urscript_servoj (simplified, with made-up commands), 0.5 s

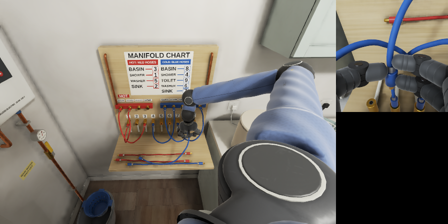R joints 78 88 -103 112 -66 -29 75, 511 -729 195, 12 -30 -95, 80 59 -8, 7, tips 0 -17 160, 15 9 160, -15 16 161. Torso joints 934. Base. Head -48 37. Camera 112 -77 964, 53 -59 -60, -74 -67 0
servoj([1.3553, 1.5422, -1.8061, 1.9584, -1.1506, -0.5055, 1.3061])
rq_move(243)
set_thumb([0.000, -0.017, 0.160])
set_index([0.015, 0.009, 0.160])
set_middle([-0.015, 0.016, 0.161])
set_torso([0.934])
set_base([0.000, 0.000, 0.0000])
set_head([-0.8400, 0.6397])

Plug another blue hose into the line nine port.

servoj([1.3424, 1.5296, -1.8345, 1.7259, -1.0068, -0.4154, 1.0841])
rq_move(255)
set_thumb([0.000, 0.000, 0.149])
set_index([0.015, -0.003, 0.153])
set_middle([-0.015, 0.002, 0.154])
set_torso([0.938])
set_base([0.000, 0.000, -0.0001])
